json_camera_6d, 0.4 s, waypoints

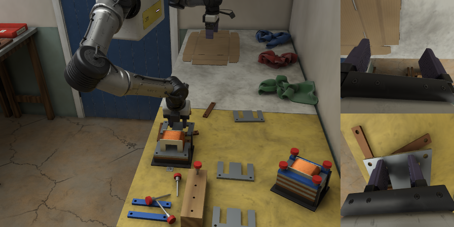R 30 33 1291, 9 65 75, 99 5 -16, 39. L 218 -420 1782, 4 84 54, -33 52 -79, 94. Base. Camera 793, -4 -84 -54
{"right": {"position": [0.030, 0.033, 1.291], "rotation": [0.146, -0.756, 0.638, 0.985, 0.053, -0.162], "gripper": 0.039}, "left": {"position": [0.218, -0.420, 1.782], "rotation": [0.944, 0.144, -0.298, -0.328, 0.519, -0.789], "gripper": 0.094}, "base": [0.000, 0.000, 0.000]}

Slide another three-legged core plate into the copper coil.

{"right": {"position": [0.022, 0.034, 1.290], "rotation": [0.145, -0.755, 0.639, 0.986, 0.054, -0.159], "gripper": 0.000}, "left": {"position": [0.218, -0.420, 1.782], "rotation": [0.944, 0.143, -0.298, -0.328, 0.520, -0.789], "gripper": 0.094}, "base": [0.000, 0.000, 0.000]}
